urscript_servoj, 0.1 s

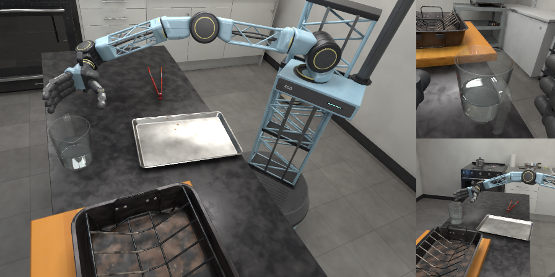R joints 60 81 19 34 64 83 -23, 819 -603 1063, 79 60 -14, 60 -80 1, 140, tips 0 -83 176, 30 81 178, 0 81 178, -30 81 178. Torso joints 561. Camera 1301 108 1659, -68 -30 -67, -50 85 13
servoj([1.0479, 1.4064, 0.3247, 0.5934, 1.1216, 1.4512, -0.3992])
rq_move(21)
set_thumb([0.000, -0.083, 0.176])
set_index([0.030, 0.081, 0.178])
set_middle([0.000, 0.081, 0.178])
set_ring([-0.030, 0.081, 0.178])
set_torso([0.561])

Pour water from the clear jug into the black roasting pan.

servoj([1.0431, 1.4156, 0.3255, 0.5878, 1.1208, 1.4473, -0.4026])
rq_move(25)
set_thumb([0.000, -0.082, 0.176])
set_index([0.030, 0.079, 0.178])
set_middle([0.000, 0.079, 0.178])
set_ring([-0.030, 0.079, 0.178])
